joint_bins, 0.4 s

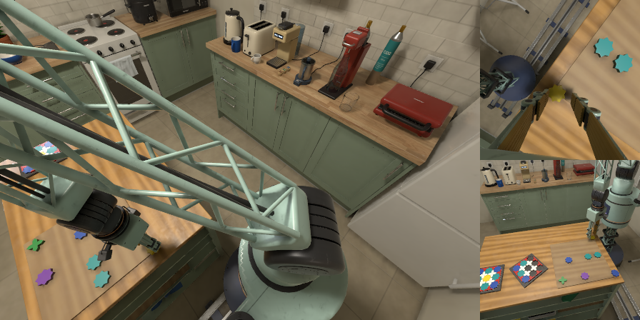R joints -41 43 143 3 -8 -82, 390 306 62, 2 0 -100, 87 48 2, 61. Torso joints 262. Base. Camera 33 161 821, 43 -40 -81, -68 -73 0

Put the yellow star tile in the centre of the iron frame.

126 130 131 127 123 130 89 128 128 128 128
